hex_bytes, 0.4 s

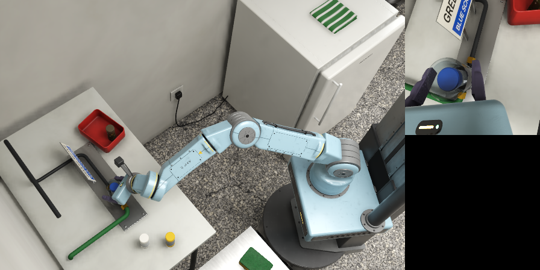R -216 1478 637, -69 62 36, 45 -2 89, 67. Base. Camera 1583, 4 87 49, 100 -5 0

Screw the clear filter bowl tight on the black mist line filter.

85A7AB878C1F80B4C410E800800800
